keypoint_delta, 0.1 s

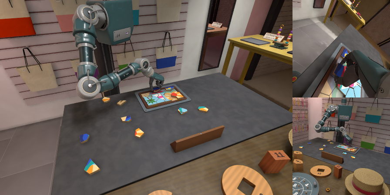R 55 523 850, 1 100 1, 91 -1 41, 28, tips 15 15 124, 15 71 126, 6 45 64, -10 41 58, -22 41 52. Base. Camera 562, -2 58 82, 100 3 0

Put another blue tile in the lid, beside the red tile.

R501505500514500505486501493t501508500i501492499m500500501r501499500l500500500 B500500500
